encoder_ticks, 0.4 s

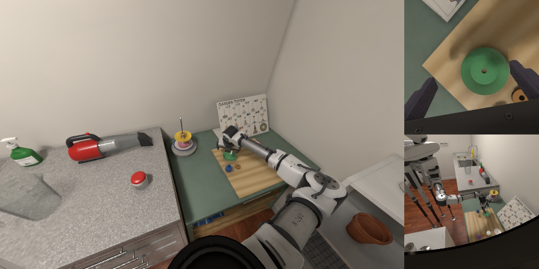R joints 49 85 -99 98 63 -67 -124, 852 1 83, 42 0 -91, -2 -100 0, 106. Torso joints 675. Base. Head 14 40. Camera 252 20 696, 74 18 -65, 23 -97 0
2606,3013,927,3162,2769,1284,637,106,675,0,0,2048,2202,2507

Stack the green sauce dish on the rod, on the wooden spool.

2621,3005,920,3148,2772,1291,618,106,675,0,0,2048,2202,2507
